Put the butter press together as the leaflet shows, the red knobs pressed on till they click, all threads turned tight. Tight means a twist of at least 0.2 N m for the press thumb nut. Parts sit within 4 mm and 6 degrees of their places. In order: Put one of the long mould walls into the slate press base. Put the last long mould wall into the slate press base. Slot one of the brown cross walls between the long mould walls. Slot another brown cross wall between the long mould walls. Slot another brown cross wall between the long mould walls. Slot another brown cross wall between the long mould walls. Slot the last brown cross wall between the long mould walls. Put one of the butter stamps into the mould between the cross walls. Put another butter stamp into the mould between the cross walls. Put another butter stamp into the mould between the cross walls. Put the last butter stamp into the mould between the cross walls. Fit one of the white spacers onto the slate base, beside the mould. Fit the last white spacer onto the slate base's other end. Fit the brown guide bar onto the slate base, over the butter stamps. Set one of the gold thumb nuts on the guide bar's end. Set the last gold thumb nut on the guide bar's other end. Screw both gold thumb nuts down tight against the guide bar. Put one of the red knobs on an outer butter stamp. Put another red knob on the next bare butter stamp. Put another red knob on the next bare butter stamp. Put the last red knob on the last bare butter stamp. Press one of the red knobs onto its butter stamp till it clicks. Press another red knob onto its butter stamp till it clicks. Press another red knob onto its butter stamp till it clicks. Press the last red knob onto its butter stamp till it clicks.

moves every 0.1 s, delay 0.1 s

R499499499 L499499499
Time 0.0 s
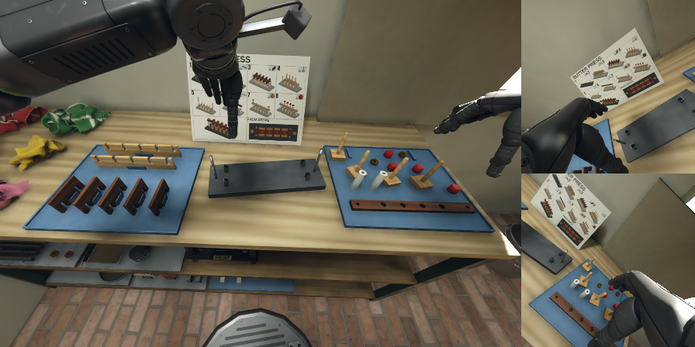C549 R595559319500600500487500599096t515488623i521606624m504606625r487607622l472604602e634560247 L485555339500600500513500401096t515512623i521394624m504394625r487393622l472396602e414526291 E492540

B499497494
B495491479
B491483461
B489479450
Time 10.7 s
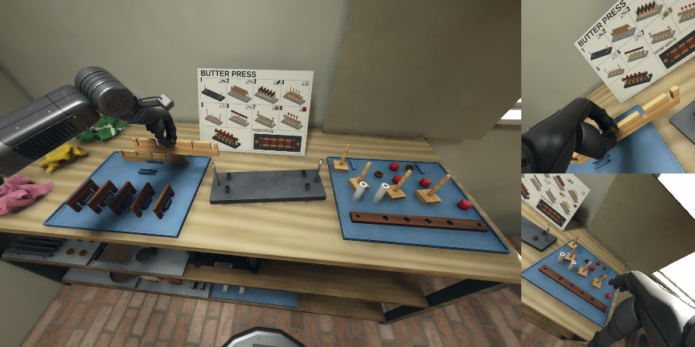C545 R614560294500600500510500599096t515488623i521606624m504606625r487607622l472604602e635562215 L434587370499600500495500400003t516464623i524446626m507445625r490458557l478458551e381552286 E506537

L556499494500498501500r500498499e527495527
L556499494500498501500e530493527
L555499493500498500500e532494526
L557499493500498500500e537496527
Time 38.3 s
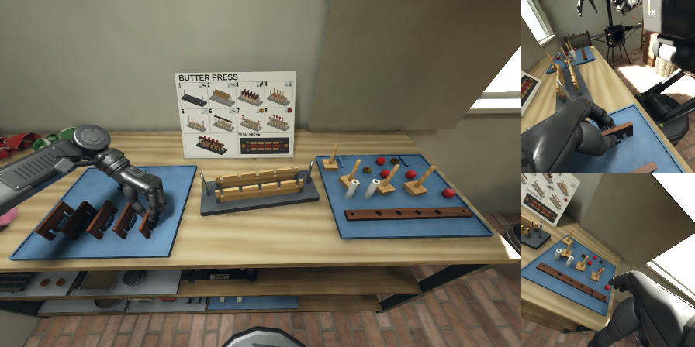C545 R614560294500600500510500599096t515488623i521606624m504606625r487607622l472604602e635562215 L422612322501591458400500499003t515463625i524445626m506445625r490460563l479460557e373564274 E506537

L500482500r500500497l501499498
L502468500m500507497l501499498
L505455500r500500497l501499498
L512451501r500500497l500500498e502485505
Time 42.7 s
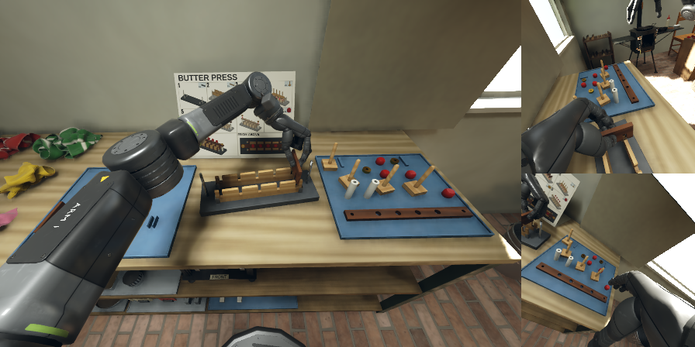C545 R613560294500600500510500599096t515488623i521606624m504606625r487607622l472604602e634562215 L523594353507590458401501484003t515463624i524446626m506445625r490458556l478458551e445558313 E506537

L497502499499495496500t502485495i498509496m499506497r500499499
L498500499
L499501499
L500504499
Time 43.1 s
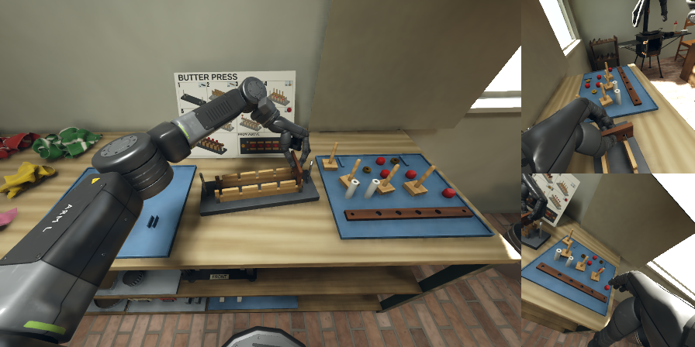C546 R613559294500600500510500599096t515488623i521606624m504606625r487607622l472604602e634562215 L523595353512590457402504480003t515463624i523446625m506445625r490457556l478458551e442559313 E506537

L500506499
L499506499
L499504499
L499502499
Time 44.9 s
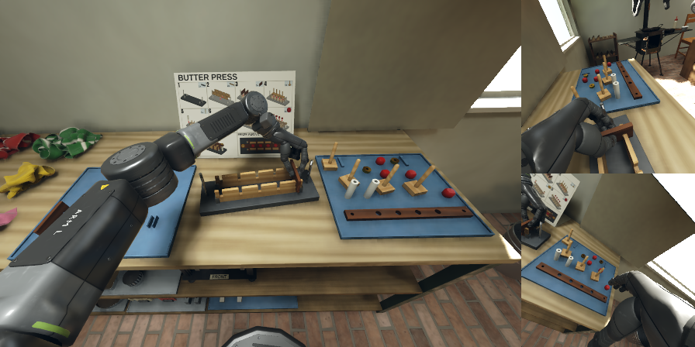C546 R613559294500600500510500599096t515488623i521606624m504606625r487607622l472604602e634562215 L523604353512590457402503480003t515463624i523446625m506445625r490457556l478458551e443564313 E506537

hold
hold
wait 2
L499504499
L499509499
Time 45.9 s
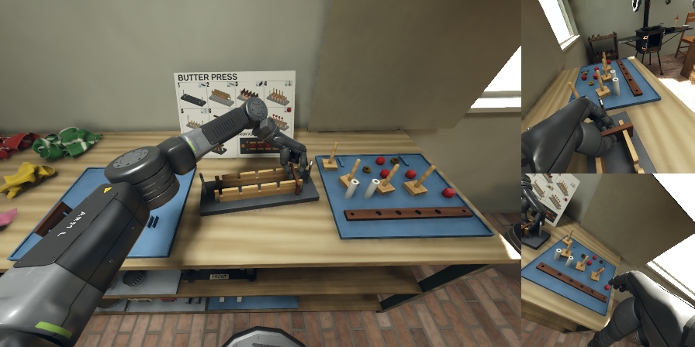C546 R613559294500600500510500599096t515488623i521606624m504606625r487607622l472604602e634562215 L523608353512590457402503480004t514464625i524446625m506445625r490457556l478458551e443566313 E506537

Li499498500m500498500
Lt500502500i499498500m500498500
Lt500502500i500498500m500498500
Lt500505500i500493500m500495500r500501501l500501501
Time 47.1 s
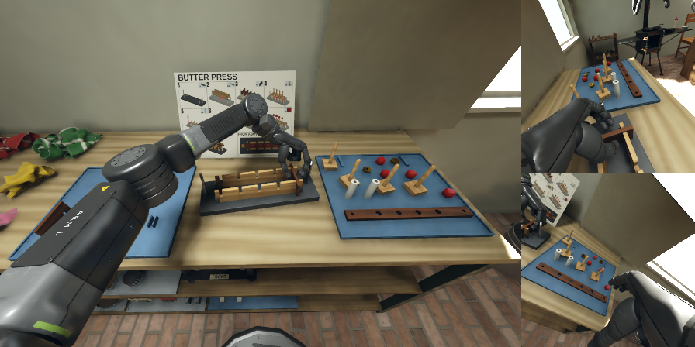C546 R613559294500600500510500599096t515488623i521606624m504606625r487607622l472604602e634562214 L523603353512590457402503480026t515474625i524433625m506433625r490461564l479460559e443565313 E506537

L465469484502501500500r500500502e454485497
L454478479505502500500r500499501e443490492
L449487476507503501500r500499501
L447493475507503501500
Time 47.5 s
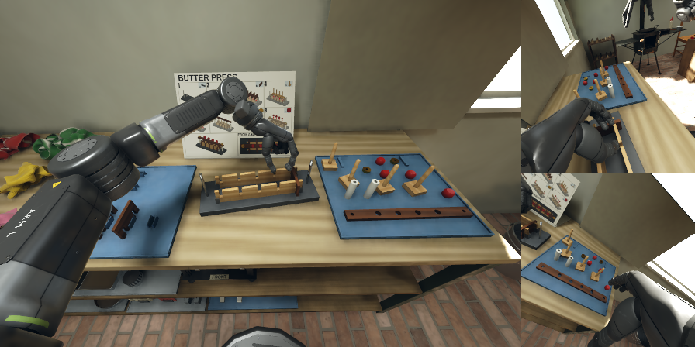C545 R613560294500600500510500599096t515488623i521606624m504606625r487607622l472604602e634562215 L508592347511592462402504482026t515474625i524433625m506433625r490460566l479461560e426559312 E506537

L448496476506503501500
L447499476506503501500e449499476
L447499477506503502500e452497473
L446499478505503501500e454498470
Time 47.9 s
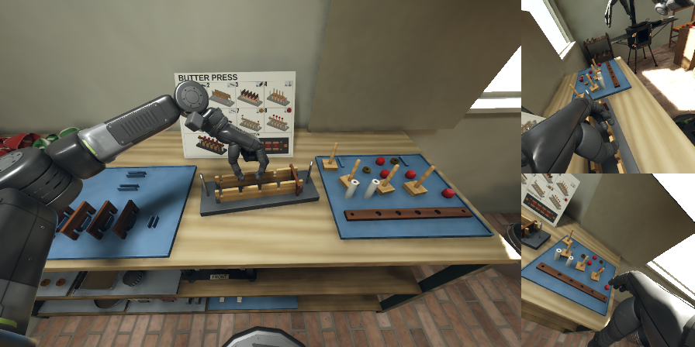C545 R614560294500600500510500599096t515488623i521606624m504606625r487607622l472604602e634562215 L485591336507596472401504486026t515474625i524433625m506433625r490460566l479461560e398558301 E506537

L446499480505503501500
L446499483505503501500
L445499484506503501500
L444500485506503502500
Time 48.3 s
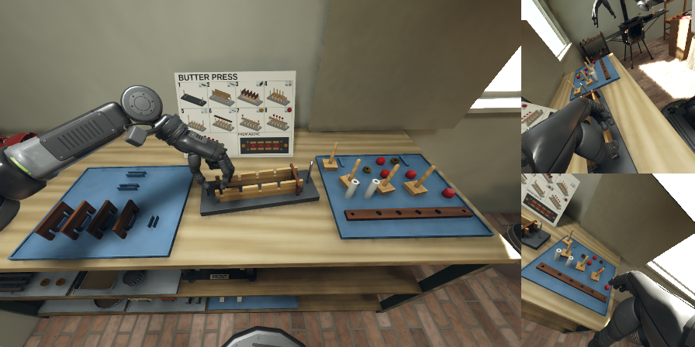C546 R614559294500600500510500599096t515488623i521606624m504606625r487607622l472604602e635562215 L465591330505598479401503490026t515474625i524433625m506433625r490460566l479461560e385558291 E506537

L444499487506502502500e470495462
L444499489505502501500e475494464
L444499491505503501500e478495464
L443500492505503501500e481497465
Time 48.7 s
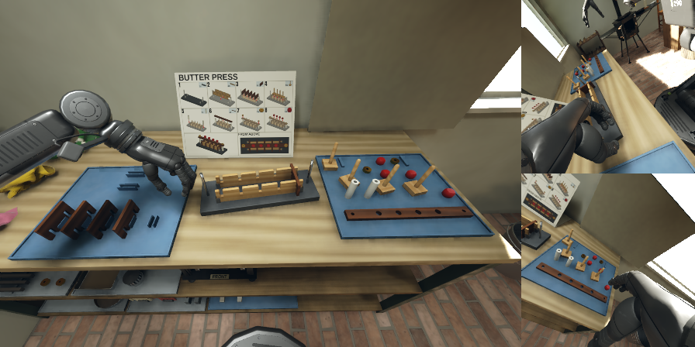C545 R614559294500600500510500599096t515488623i521606624m504606625r487607622l472604602e635562215 L443591326504599487400503493026t515474625i524433625m506433625r490460566l479461560e373557275 E506537

L443500493506503502500e484495466
L444501493507503502500
L444503493507503502500
L445509493505502501500
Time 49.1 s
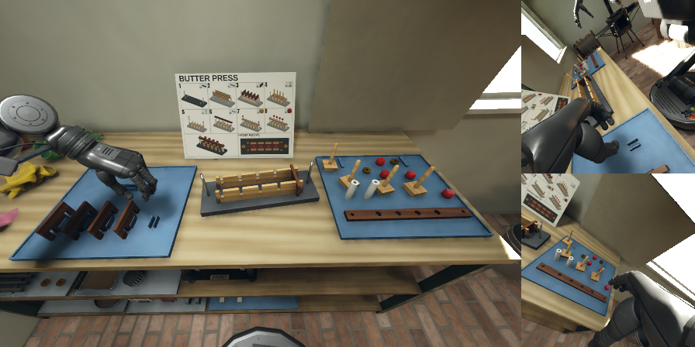C545 R614560294500600500510500599096t515488623i521606624m504606625r487607622l472604602e635562215 L417593323501600497400501498026t515474625i524433625m506433625r490460566l479461560e364555258 E506537

L457517496503501501500
L477528498
L493527500
L500517500
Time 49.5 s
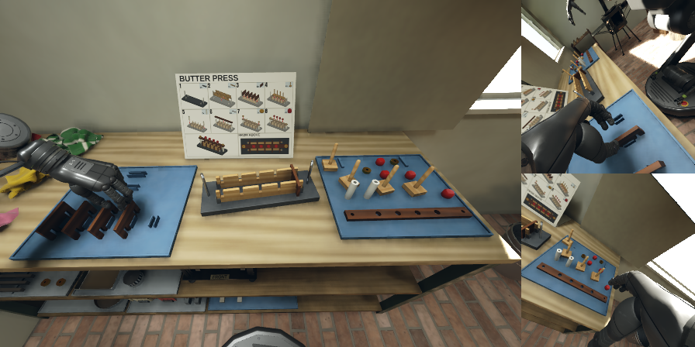C545 R614560294500600500510500599096t515488623i521606624m504606625r487607622l472604602e635562215 L405601322501600500400501499026t515474625i524433625m506433625r490460566l479461560e363555252 E506537

L501505500
hold
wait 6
L501500501
hold
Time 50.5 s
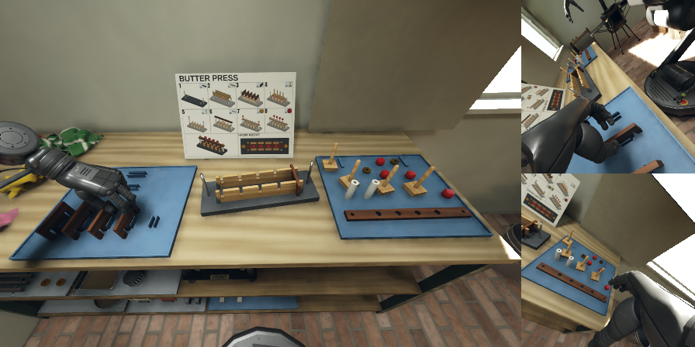C545 R614560294500600500510500599096t515488623i521606624m504606625r487607622l472604602e635562215 L405603322500600500400500499026t515474625i524433625m506433625r490460566l479461560e363556252 E506537

hold
hold
L501511499
L501522499t500496500i499502500m500503500
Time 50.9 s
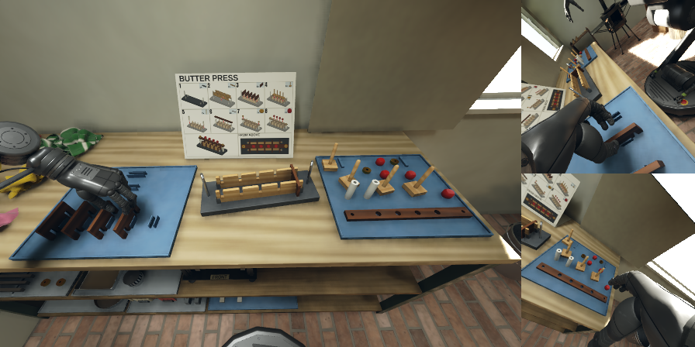C545 R614560294500600500510500599096t515488623i521606624m504606625r487607622l472604602e635562215 L405603323500600500400500499026t515474625i524433625m506433625r490460566l479461560e363556252 E506537

L501523500t500494500i499505500m500505500
L500515500t500494500
L500507500t500494500i500505500m500505500
Lt500495500i500505500m500505500
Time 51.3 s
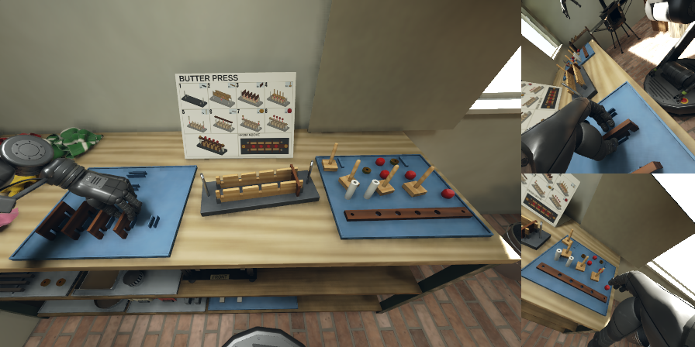C545 R614560294500600500510500599096t515488623i521606624m504606625r487607622l472604602e635562215 L406612322500600500400500499016t515468625i523437625m506438625r490460566l479461560e363557252 E506537

Lt500495500i500505500m500505500
Lt500495500i500505500m500505500
Lt500494500i500505500m500505500
Lt500499500i500505500m500500499
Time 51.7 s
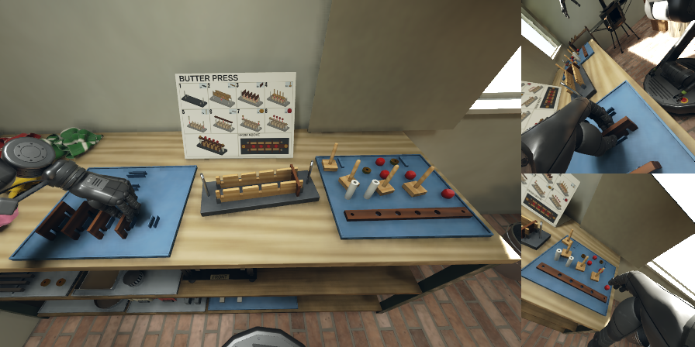C545 R614560294500600500510500599096t515488623i521606624m504606625r487607622l472604602e635562215 L406612323500600500400500499006t515464625i524443626m506443626r490460566l479461560e363557252 E506537

L500500500t500495498i500501499m500502499
Lt501489496i499503498m500504498r500500498l500499498
Lt501483494i499505497m500507497r500500497l501500497
Lt501484494i499507497m500508496l501499497
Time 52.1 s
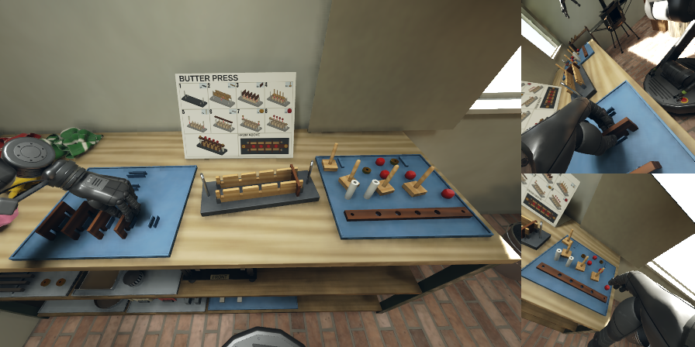C545 R614560294500600500510500599096t515488623i521606624m504606625r487607622l472604602e635562215 L406612323500600500400500499004t515462625i524443625m506443626r490460565l478461559e363557252 E506537

Lr500500497l501499497
L500493500r500500497
L500482500m499507497l500500498
L502467500r500500497l500500498
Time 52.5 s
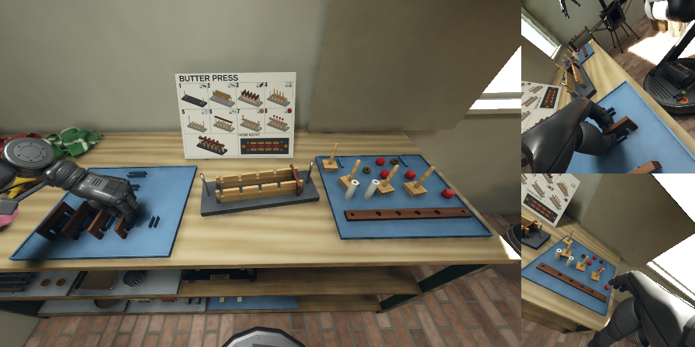C545 R614560294500600500510500599096t515488623i521606624m504606625r487607622l472604602e635562215 L406611323500600500400500499003t516462624i524444625m507444625r491460561l479460555e363556252 E506537

L505454501
L513447503r500499497l500499498
L523449507
L533458509e507496524
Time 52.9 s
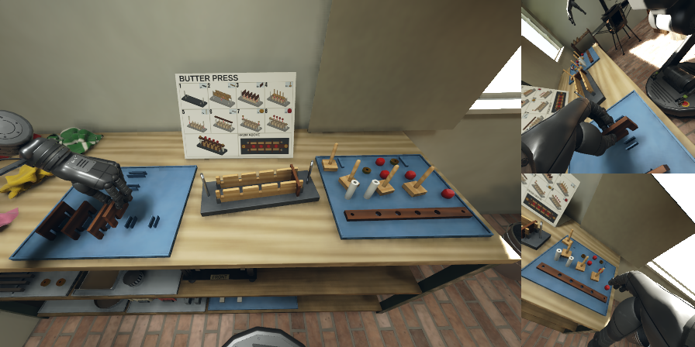C545 R614560294500600500510500599096t515488623i521606624m504606625r487607622l472604602e635562215 L409592323500600500400500499003t515462624i524444625m507444625r491459558l479459553e364555256 E506537

L541466512t502485495r499499499l500499498
L548475514500499500500
L552483515500497500500
L553489515500496500500r500499499
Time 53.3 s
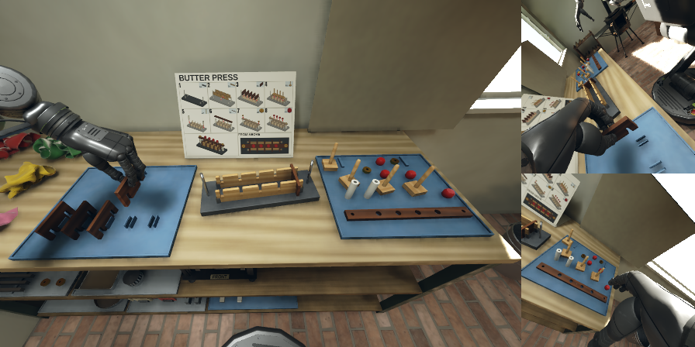C545 R614560294500600500510500599096t515488623i521606624m504606625r487607622l472604602e635562215 L427580328500600500400500498003t516462625i524444625m507444625r490458557l478458551e369554269 E506537

L553493515500497499500
L554496514500498499500e522497534
L555498514500498499500e524495533
L554499515500498500500
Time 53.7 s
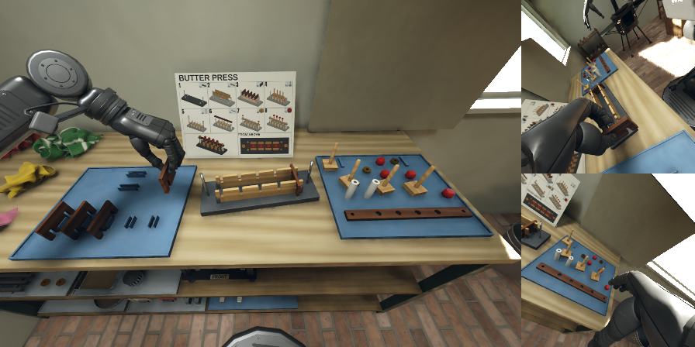C545 R614560294500600500510500599096t515488623i521606624m504606625r487607622l472604602e635562215 L449577334500600499400500494003t516462625i524444625m507444625r490458556l478458551e378553283 E506537

L554500515500498500500
L554500515500497500500
L554499514
L553500514501498499500e537495528
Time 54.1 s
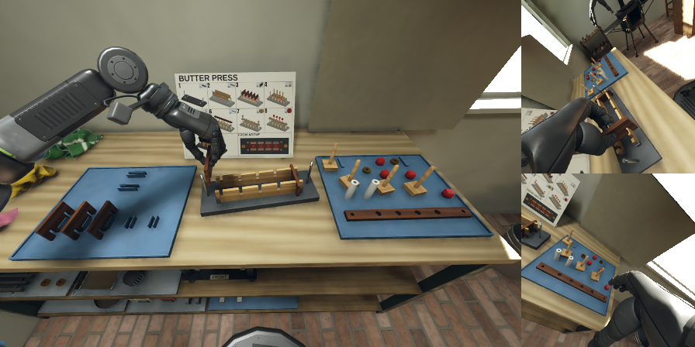C545 R614560294500600500510500599096t515488623i521606624m504606625r487607622l472604602e635562215 L471578341499600498400499491003t516462625i524444625m507444625r490458556l478458551e392552297 E506537

L553501515501497499500e539494526
L553502515501497499500e541495524
L552504514500497500500e544497522
L549510513e542500518
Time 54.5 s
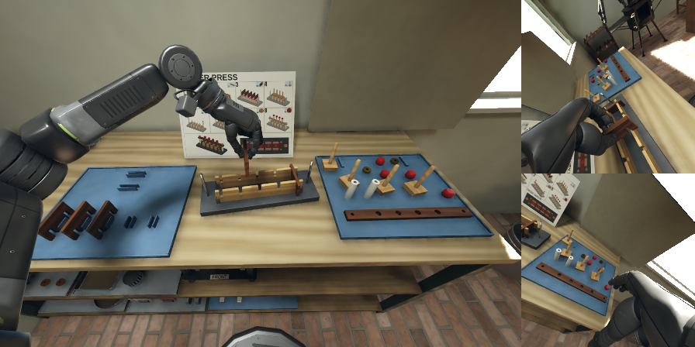C545 R614560294500600500510500599096t515488623i521606624m504606625r487607622l472604602e634562215 L493578347500600498401500487003t516462625i524444625m507444625r490458556l478458551e409550307 E506537

L544519512e537506513
L531529508501499499500e526513509
L514535504e510517503
L501531500
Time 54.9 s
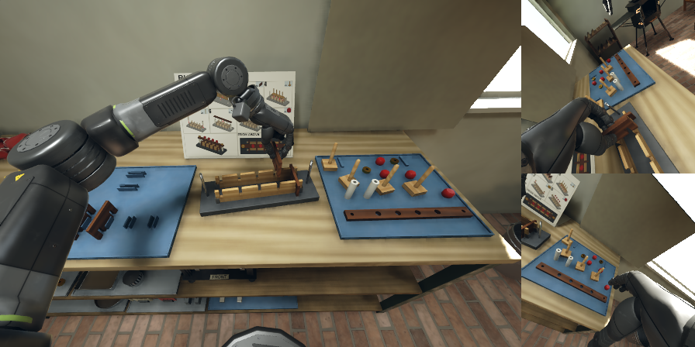C545 R613560294500600500510500599096t515488623i521606624m504606625r487607622l472604602e634562215 L509585351500600498401499486003t516462625i524444625m507444625r490458556l478458551e420552311 E506537

L497516500
L498505499
hold
hold
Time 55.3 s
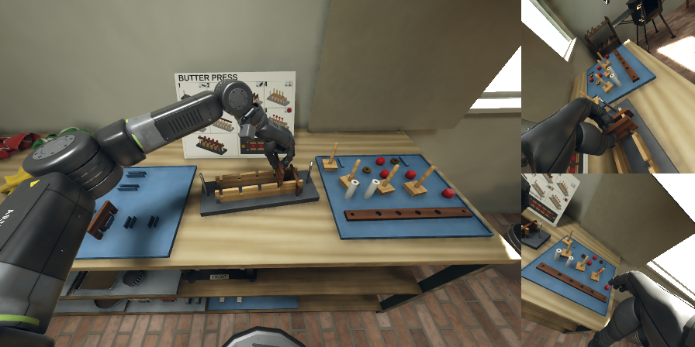C545 R614560294500600500510500599096t515488623i521606624m504606625r487607622l472604602e634562215 L510594351500600499401500485003t516462625i524444625m507444625r490458556l478458551e420556311 E506537

hold
hold
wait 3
L498498499
hold
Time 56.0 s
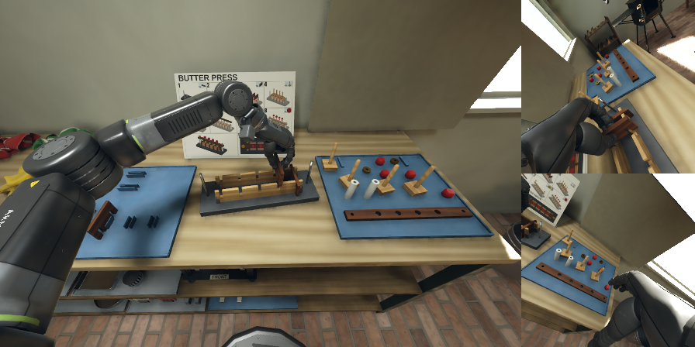C545 R614560294500600500510500599096t515488623i521606624m504606625r487607622l472604602e634562215 L509594351500600499401500485003t516462625i524444625m507444625r490458556l478458551e420556311 E506537

L498498499
hold
hold
L499499499
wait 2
L497501499502501497500
L496503498504501495500
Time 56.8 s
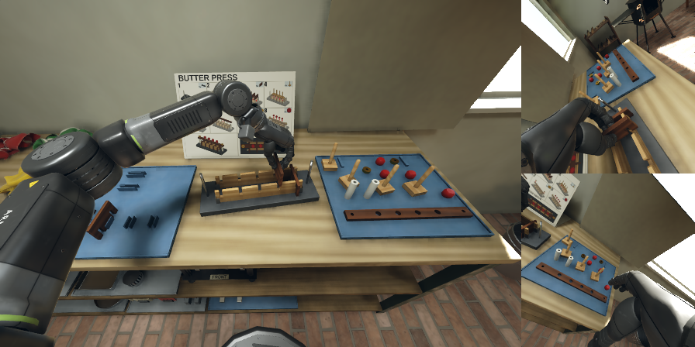C545 R614560294500600500510500599096t515488623i521606624m504606625r487607622l472604602e634562215 L509594351500600499401500485003t516462625i524444625m507444625r490458556l478458551e419556310 E506537

L496503498503501495500
L498500499
L500501499
L500503499
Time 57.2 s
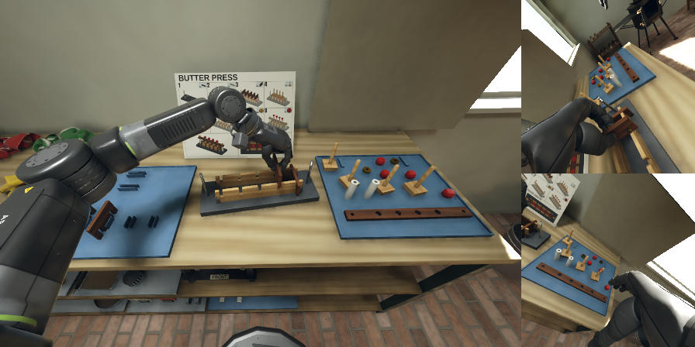C545 R614560294500600500510500599096t515488623i521606624m504606625r487607622l472604602e634562215 L509595351506600502401506487003t516462625i524444625m507444625r490458556l478458551e416559309 E506537

L499506499
L499506499
L499505499
L499503499
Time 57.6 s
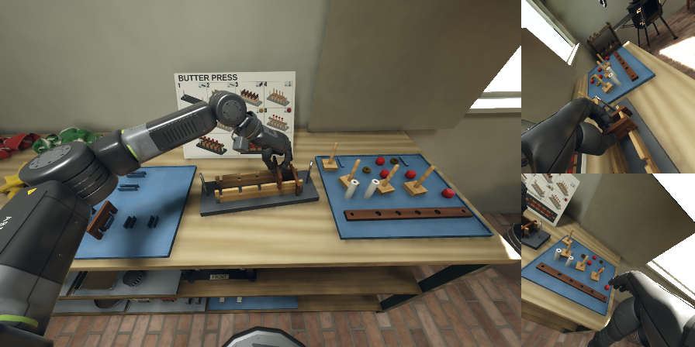C545 R614560294500600500510500599096t515488623i521606624m504606625r487607622l472604602e634562215 L509598351506600502401506487003t516462625i524444625m507444625r490458556l478458551e416561309 E506537

hold
hold
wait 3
L499503500
L499508500501499500500
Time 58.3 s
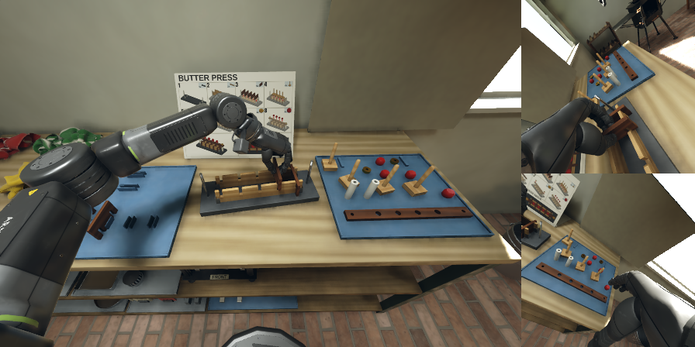C545 R614560294500600500510500599096t515488623i521606624m504606625r487607622l472604602e634562215 L509599351506600502401506487003t516462625i524444625m507444625r490458556l478458551e416561309 E506537

L499510500
L499507500
L499506499
L499505499
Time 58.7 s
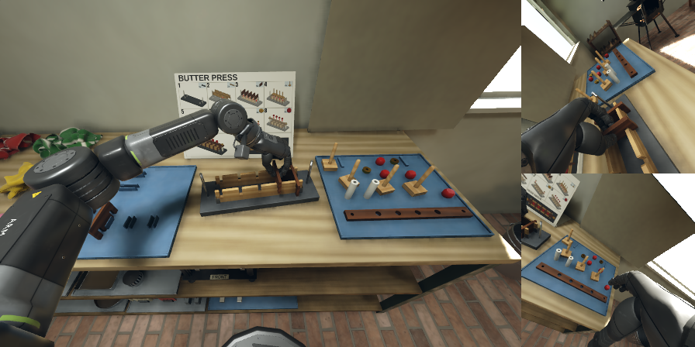C545 R614560294500600500510500599096t515488623i521606624m504606625r487607622l472604602e634562215 L509603351506600503401506486003t516462625i524444625m507444625r490458556l478458551e416563309 E506537

L499504499
L499502500
L499501499
hold
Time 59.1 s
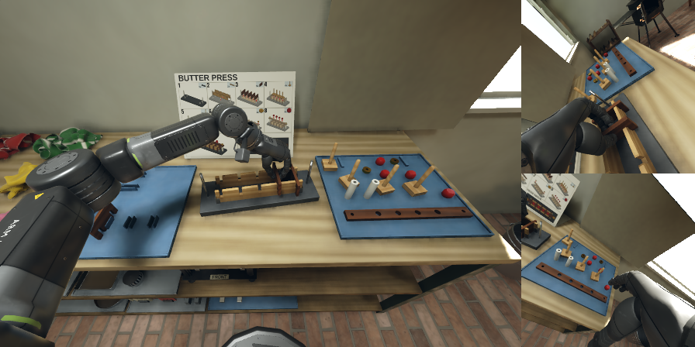C545 R614560294500600500510500599096t515488623i521606624m504606625r487607622l472604602e634562215 L509604351506600503401506486003t516462625i524444625m507444625r490458556l478458551e416564309 E506537

hold
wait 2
L499504500
L499509499
L499510499
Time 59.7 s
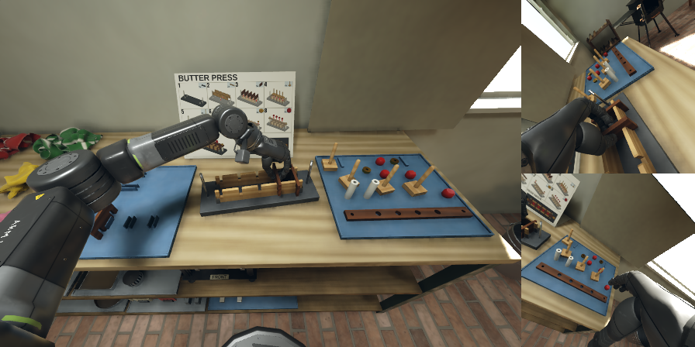C545 R614560294500600500510500599096t515488623i521606624m504606625r487607622l472604602e634562215 L509606351506600503401506486003t516462625i524444625m507444625r490458556l478458551e416564309 E506537

L499505499t502488496i498505498m499506497r500499500
L499502499t501496499i499502499m500502499r500499500
L499501499t500501500i500499500m500499500r500501500
Lt500501500i501499500m500499500r500501500
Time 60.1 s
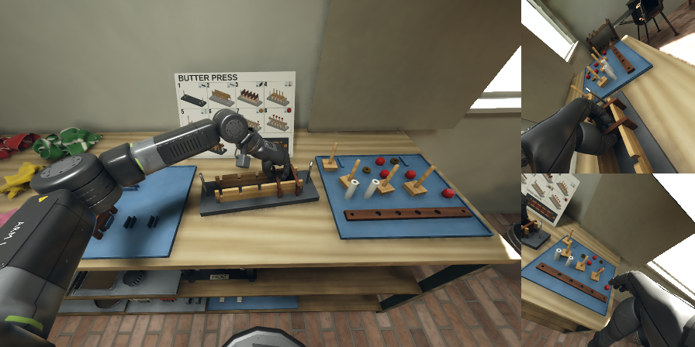C545 R614560294500600500510500599096t515488623i521606624m504606625r487607622l472604602e634562215 L509608351506600503401506486004t516463625i524443625m506443625r490457556l478458551e416566308 E506537

Lt500502500i501498500m500498500
Lt500502500i500498500m500498500
Lt500506500i500494500m500494500r500500501l500501501
Lt500510500i500491500m500491500r500502503l501503503
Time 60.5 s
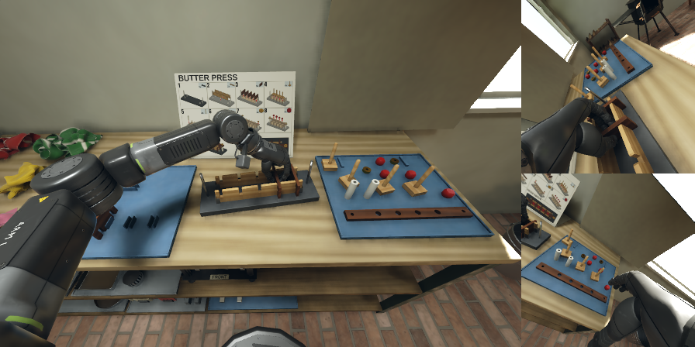C545 R614560294500600500510500599096t515488623i521606624m504606625r487607622l472604602e634562215 L509609351506600503401506486011t516466625i524440625m506440625r490458556l478458551e416566308 E506537

Lt499508500i500493501m500493500r500501506l500501504
Ll500501503
Li499499500r500500503l500500506
L499495499r500500502
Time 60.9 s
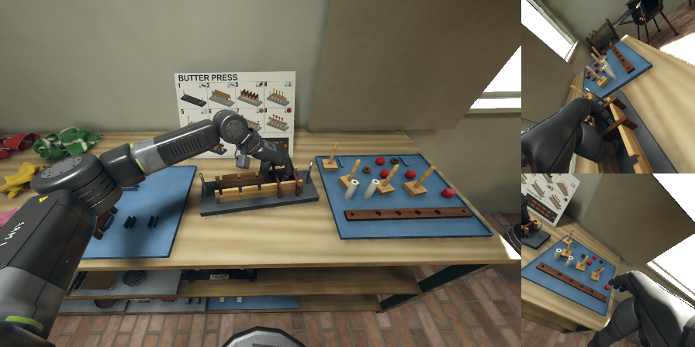C545 R614560294500600500510500599096t515488623i521606624m504606625r487607622l472604602e634562215 L509609351506600503401506486026t515474625i524432626m506433625r490459562l478460555e416566308 E506537

L499483499r500500502e500488502
L495470498r500500502
L483463493r500500502
L469466486r500500502
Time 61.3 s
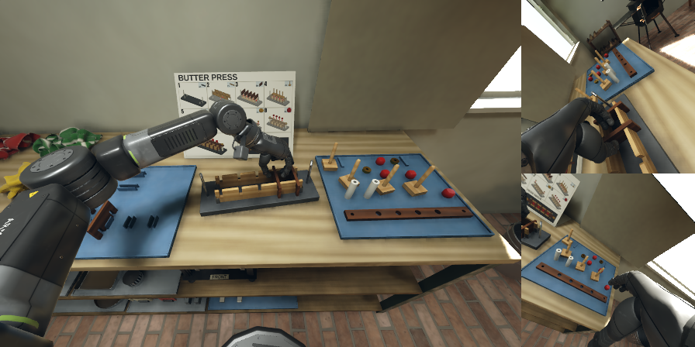C545 R613560294500600500510500599096t515488623i521606624m504606625r487607622l472604602e634562215 L506599350506600503401506486026t515474625i524432625m506433625r490460565l478461559e413561308 E506537

L456475481500501501500
L450485478499502501500
L447493477499503501500e457497474
L447497477e458498471
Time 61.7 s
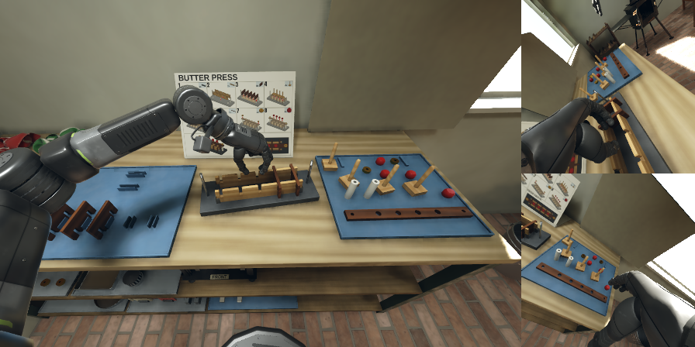C545 R614560294500600500510500599096t515488623i521606624m504606625r487607622l472604602e634562215 L487592342505600503401505488026t515474625i524432625m506433625r490459566l478460559e397558300 E506537

L446498478499502501500e460499468
L445499478499502501500e462500466
L446499480499502501500e465499464
L445501481499502501500e468499462
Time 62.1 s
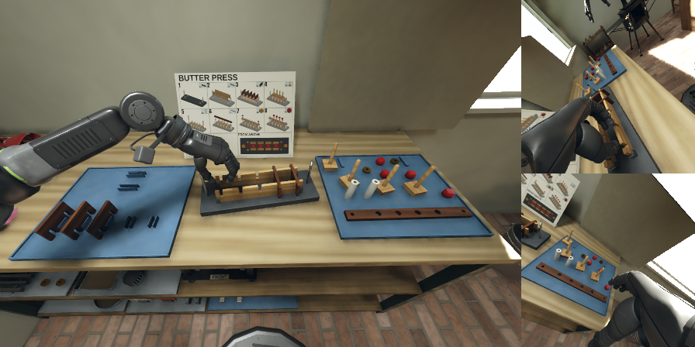C546 R614560294500600500510500599096t515488623i521606624m504606625r487607622l472604602e635562215 L466591334504600502401504490026t515474625i524432625m506433625r490459566l478460559e380558286 E506537

L444499484499502501500
L443500485499502501500
L444500487499502501500
L444500489499502501500
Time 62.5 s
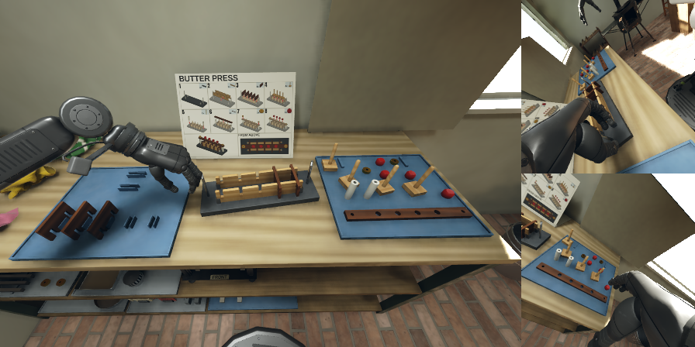C545 R614560294500600500510500599096t515488623i521606624m504606625r487607622l472604602e635562215 L446592329503600502400503493026t515474625i524432625m506433625r490459566l478460559e372558274 E506537

L443500491499502501500
L444499492
L444499494499502501500
L444500495499502502500
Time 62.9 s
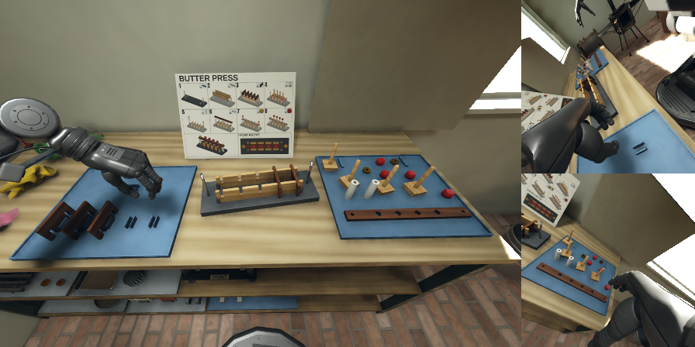C545 R614560294500600500510500599096t515488623i521606624m504606625r487607622l472604602e635562215 L420592325502600501400502495026t515474625i524432625m506433625r490459566l478460559e364556258 E506537

L443501495499502502500
L443503495500502502500
L444507495
L452514496499501501500
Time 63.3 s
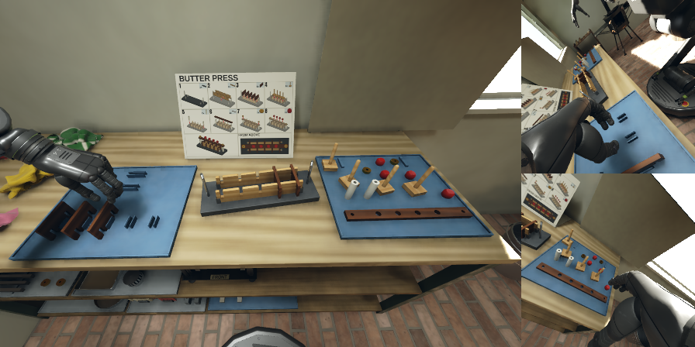C545 R614560294500600500510500599096t515488623i521606624m504606625r487607622l472604602e635562215 L397593323501600501400501498026t515474625i524432625m506433625r490459566l478460559e363555251 E506537

L470525498
L489529500
L499521500
L501508500
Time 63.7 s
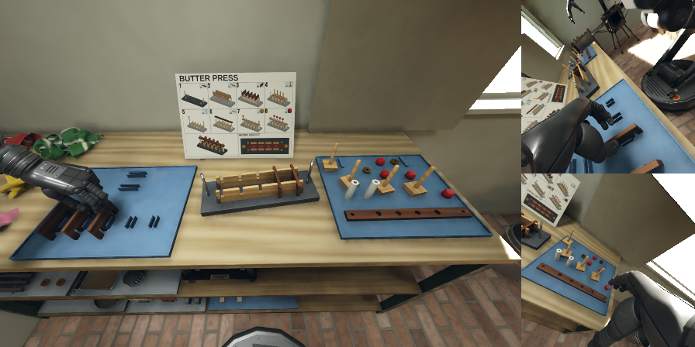C545 R614560294500600500510500599096t515488623i521606624m504606625r487607622l472604602e635562215 L389602322501600500400501499026t515474625i524432625m506433625r490459566l478460559e363555250 E506537

hold
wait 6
L501500500
L501500501
hold
